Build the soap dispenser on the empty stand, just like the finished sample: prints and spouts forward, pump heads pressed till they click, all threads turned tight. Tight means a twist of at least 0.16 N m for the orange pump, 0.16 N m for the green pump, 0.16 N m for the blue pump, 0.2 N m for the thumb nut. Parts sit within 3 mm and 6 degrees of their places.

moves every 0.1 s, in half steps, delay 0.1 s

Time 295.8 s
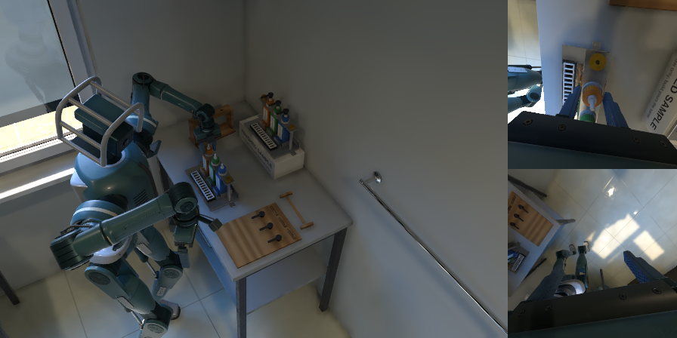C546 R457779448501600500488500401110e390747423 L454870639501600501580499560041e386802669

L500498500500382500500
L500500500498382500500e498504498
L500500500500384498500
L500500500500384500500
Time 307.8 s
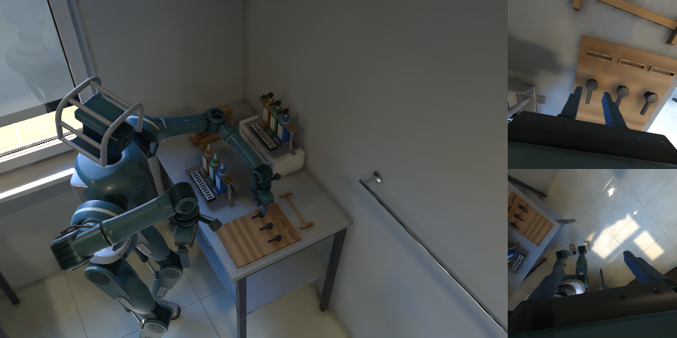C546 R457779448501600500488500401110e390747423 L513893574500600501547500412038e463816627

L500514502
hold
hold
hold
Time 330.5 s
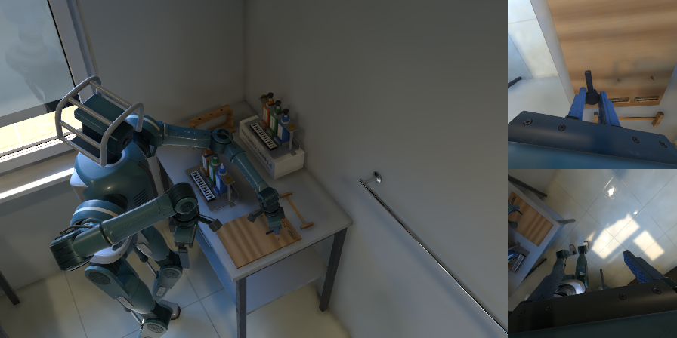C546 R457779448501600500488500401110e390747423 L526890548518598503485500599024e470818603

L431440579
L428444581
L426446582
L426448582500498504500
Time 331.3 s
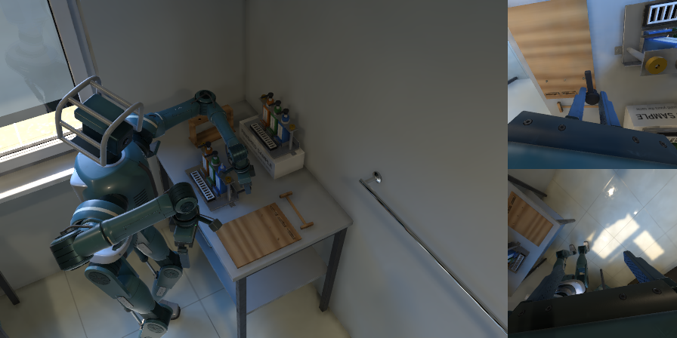C546 R457779448500600500488500401110e390747423 L494864584518598502484500599024e446803650

L424458586
L424462584
L431470577
L442480564
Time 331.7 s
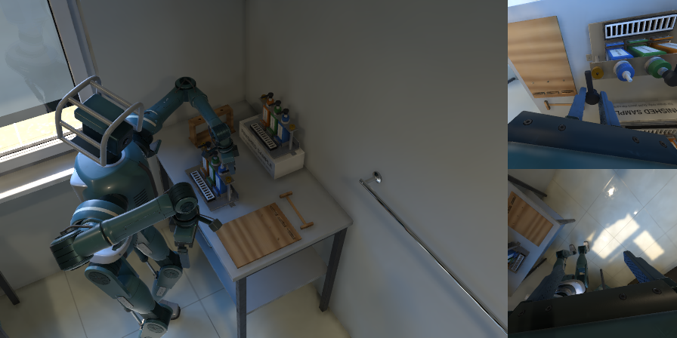C546 R457779448500600500488500401110e390747423 L479856600518598503484500599024e429801662

L462494544
L478506524
L491512511
L498510504
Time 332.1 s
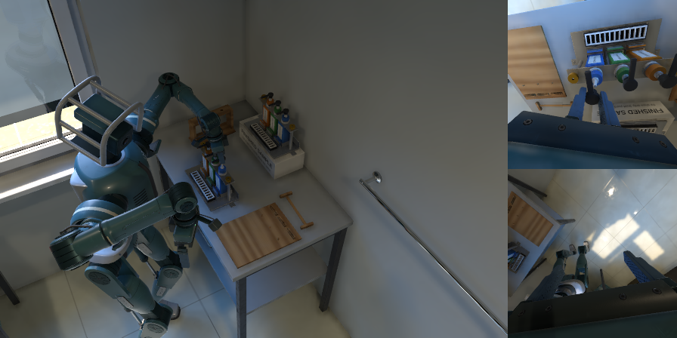C546 R457779448501600500488500401110e390747423 L470854610518598503485500599024e414801667

L500506500
hold
hold
hold
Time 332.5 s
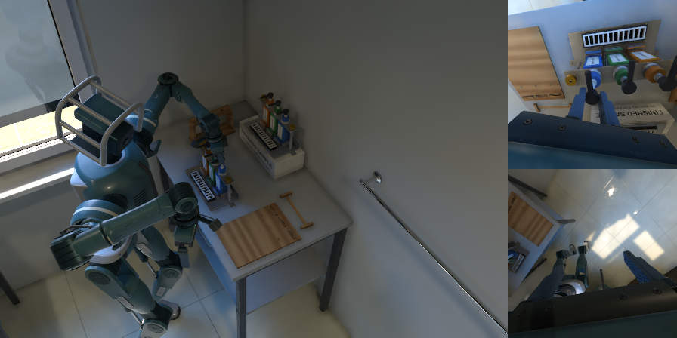C546 R457779448501600500488500401110e390747423 L470856610517598503484500599024e414801667

hold
L500502500
L500506500500498498500
L498510500
L498510500
L500510500
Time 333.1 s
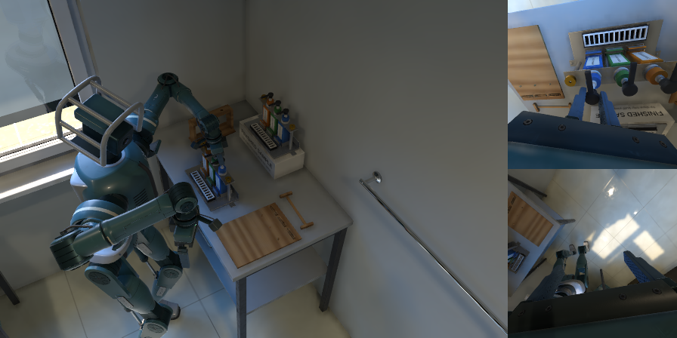C546 R457779448501600500488500401110e390747423 L470858610518598503484500599024e413801667

L500510500
L500512500
L500512500
L500514500
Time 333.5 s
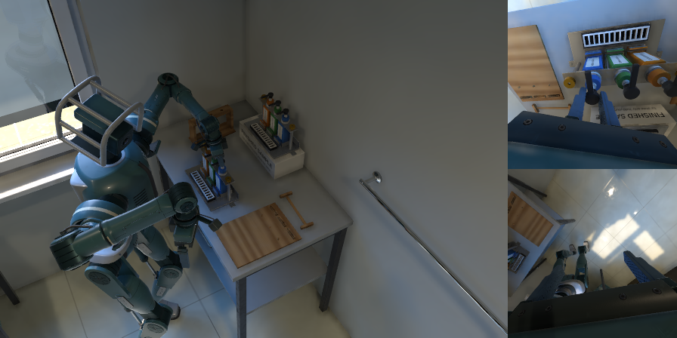C546 R457779448501600500488500401110e390747423 L470859610518598503484500599024e413801667

L500514500
L500516500
L500518500
L500520500
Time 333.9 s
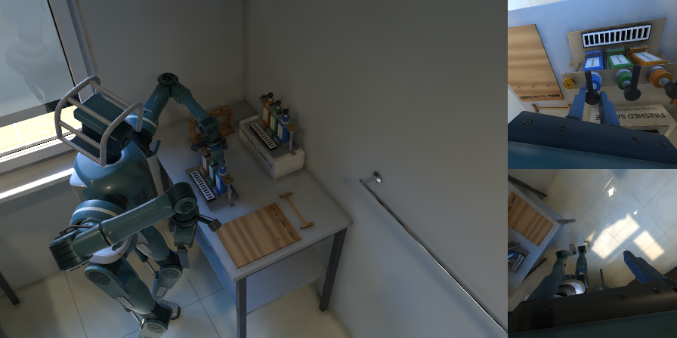C546 R457779447501600500488500401110e390747423 L470860610519598503484500599024e413801667

hold
L500510500
L500506502
L500502502
L500496500
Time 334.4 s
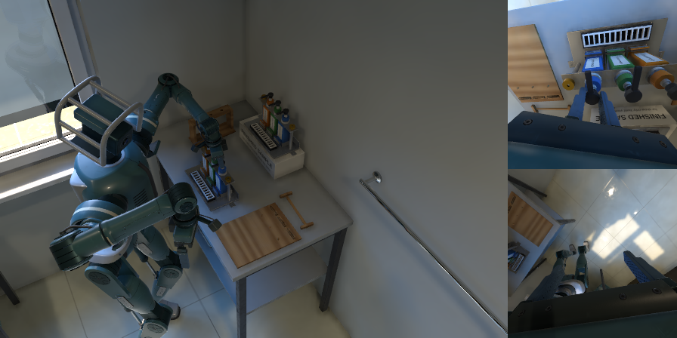C546 R457779448501600500488500401110e390747423 L470861610518598503484500599024e413802667

L500492500
L500492500
hold
L500492500
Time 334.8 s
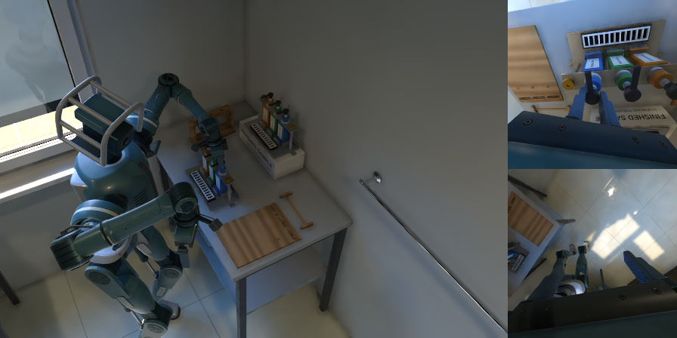C546 R457779448500600500488500401110e390747423 L470861610518598503484500599024e413802667

hold
hold
L500496500
L500500500500500498510
L500500500500500498507
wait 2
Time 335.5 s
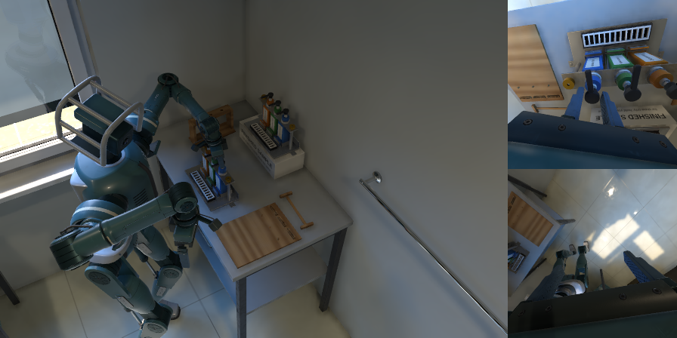C546 R457779448501600500488500401110e390747423 L470860610519598503484501599032e413802667

L500498500
L500478500
L500456500
L499444506
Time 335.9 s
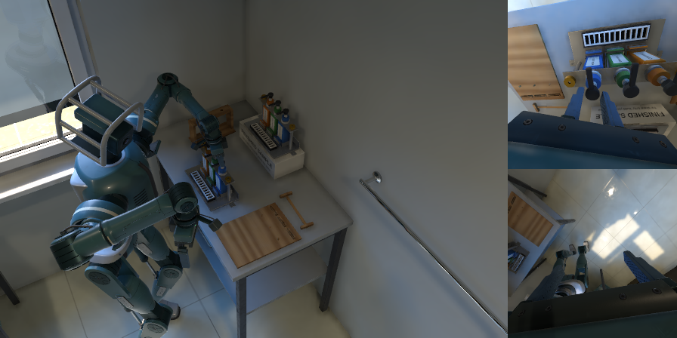C546 R457779448501600500488500401110e390747423 L470857610519598503484500599031e413801667

L499442514
L500448522
L501456528500500502539
L502460536
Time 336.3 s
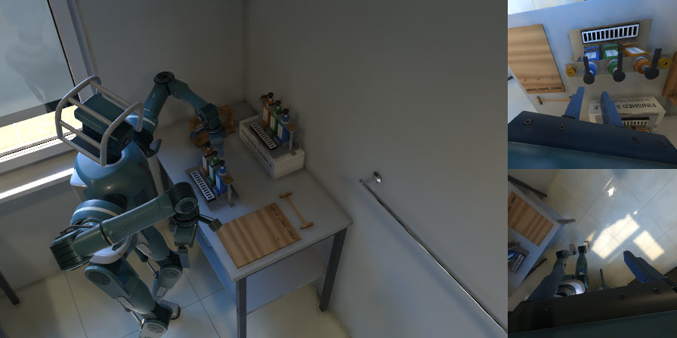C546 R457779448501600500488500401110e390747423 L470844614518598503484500599034e409800668

L502460542
L501468534
L500480522
L501488512
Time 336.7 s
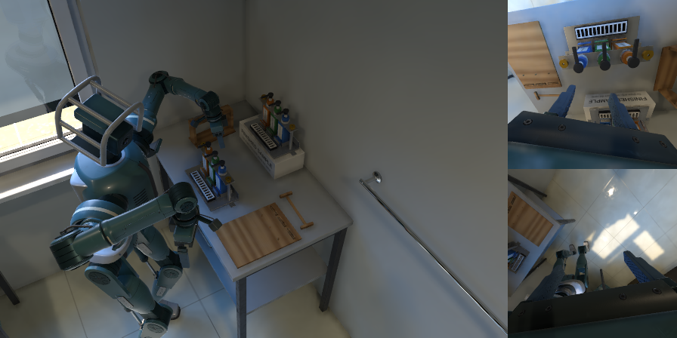C546 R457779448501600500488500401110e390747423 L470837622518598502484501599070e405800669

L501492508
hold
hold
hold
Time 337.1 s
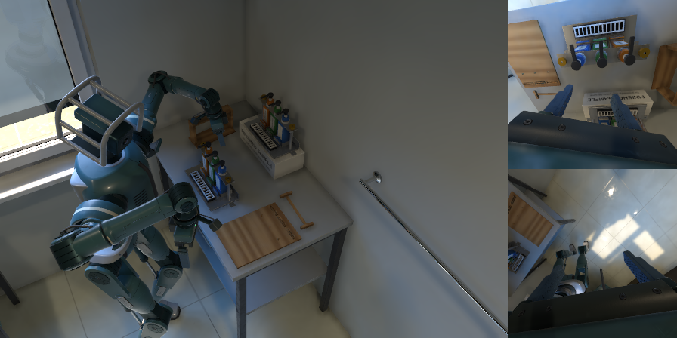C546 R457779448501600500488500401110e390747423 L470836623518598503484500599070e405800669

hold
hold
hold
hold
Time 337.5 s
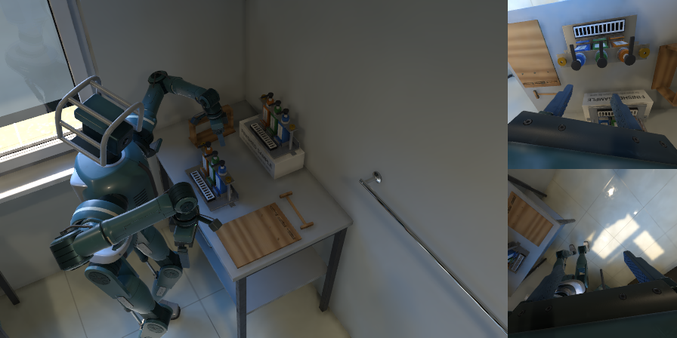C546 R457779448501600500488500401110e390747423 L470836623518598503484500599070e405800669

hold
hold
hold
hold
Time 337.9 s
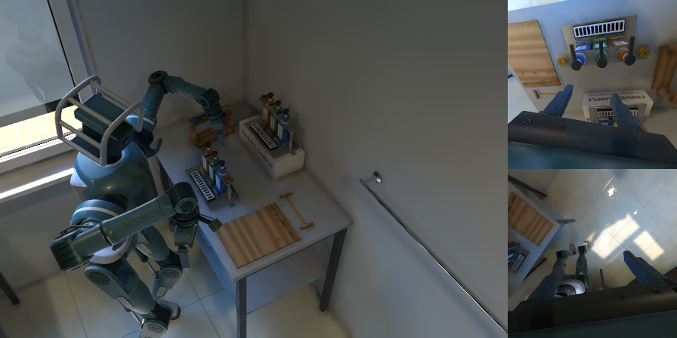C546 R457779448501600500488500401110e390747423 L470836623518598503484500599070e405800669

done
